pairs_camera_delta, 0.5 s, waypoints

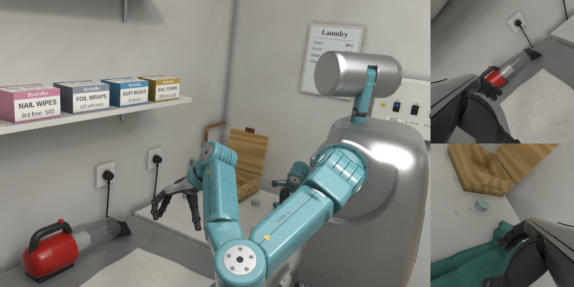R 280 265 1616, -9 96 28, 4 -28 96, 61, tips 15 9 124, 21 85 126, 4 85 125. L -97 197 1020, -8 96 28, 90 19 -40, 96, tips 15 12 123, 21 -106 124, 4 -106 125. Base. Camera 744, 9 -96 -28

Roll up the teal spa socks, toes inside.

R: position x=-39 y=+14 z=-45 rotation rx=-0.9 ry=+10.9 rz=+3.2 grip=-1 thumb thumb_x=+0 thumb_y=+0 thumb_z=+0 index index_x=+0 index_y=-1 index_z=+0 middle middle_x=+0 middle_y=+0 middle_z=+0 | L: position x=+0 y=+0 z=+0 rotation rx=+0.1 ry=+0.0 rz=+0.0 thumb thumb_x=+0 thumb_y=+0 thumb_z=+0 index index_x=+0 index_y=+0 index_z=+0 middle middle_x=+0 middle_y=+0 middle_z=+0 | base forward=+0 left=+0 turn_left=+0.0
